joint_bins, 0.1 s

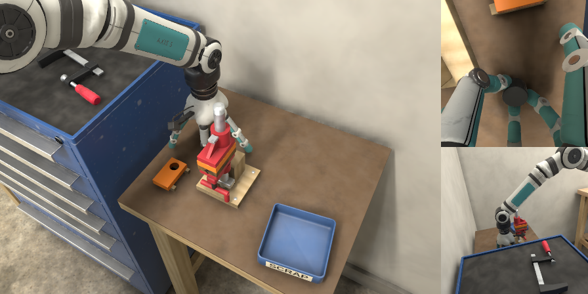R joints -10 61 71 0 48 -31, 708 112 808, 0 0 -100, 75 66 0, 25, tips 0 -20 146, 89 -29 145, 12 17 147, -12 16 146, -100 -33 140. Torso joints 693. Base. Camera 338 -395 1504, 40 51 -76, 74 -67 -5

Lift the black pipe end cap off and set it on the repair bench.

128 129 127 128 127 128 18 128 128 128 128 128 128 128 128 128 128 128 128 128 128 128 128 128 128 128
